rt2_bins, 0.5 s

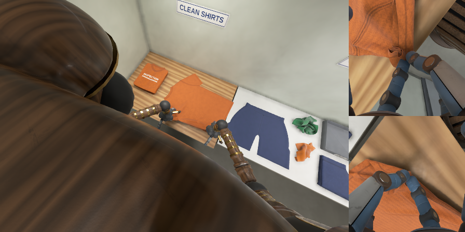R 452 -101 855, 0 0 -100, -18 98 0, 0, tips 0 -6 179, 115 0 177, 0 11 181, -120 0 176. L 308 297 900, 0 0 -100, -4 -100 0, 0, tips 0 11 182, 115 0 177, 0 -6 182, -115 0 177. Base. Head 38 70. Camera 76 34 1937, 27 20 -94, 61 -79 0

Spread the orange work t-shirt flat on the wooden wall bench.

0 109 130 128 128 128 128 255 128 128 128 128 128 128 128 128 128 128 128 128 100 134 125 128 128 131 255 128 128 128 128 128 128 128 128 128 128 128 128 128 128 128 128 128
